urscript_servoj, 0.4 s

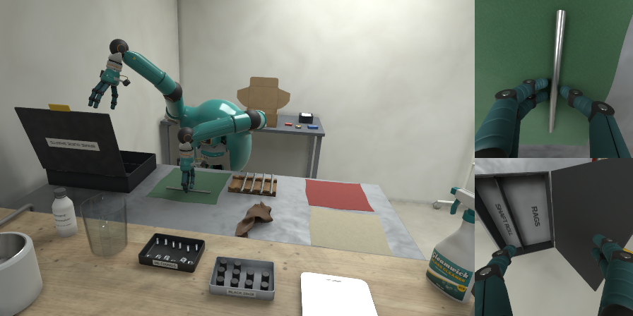R joints 151 11 83 58 77 107 136, 590 -344 360, 25 -25 -93, 97 1 26, 120, tips 0 -69 145, 12 68 147, -12 68 146. L joints 131 35 -96 71 -69 79 62, 576 -1 18, 1 0 -100, 100 2 1, 18, tips 0 18 145, 12 -17 146, -12 -16 146. Torso joints 371. Base. Camera 1723 395 621, -92 -15 -36, -17 99 3
servoj([2.6334, 0.1876, 1.4411, 1.0068, 1.3392, 1.8667, 2.3779]) # right
rq_move(12) # right
set_thumb([0.000, -0.069, 0.145]) # right
set_index([0.012, 0.068, 0.147]) # right
set_middle([-0.012, 0.068, 0.146]) # right
servoj([2.2834, 0.6122, -1.6787, 1.2397, -1.2127, 1.3840, 1.0749]) # left
rq_move(218) # left
set_thumb([0.000, 0.018, 0.145]) # left
set_index([0.012, -0.017, 0.146]) # left
set_middle([-0.012, -0.016, 0.146]) # left
set_torso([0.371])
set_base([0.000, 0.000, 0.0000])

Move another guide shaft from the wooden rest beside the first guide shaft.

set_thumb([0.000, -0.069, 0.146]) # right
servoj([2.2936, 0.6168, -1.6733, 1.2403, -1.2067, 1.3963, 1.0740]) # left
rq_move(213) # left
set_thumb([0.000, 0.020, 0.145]) # left
set_index([0.012, -0.018, 0.146]) # left
set_middle([-0.012, -0.019, 0.146]) # left
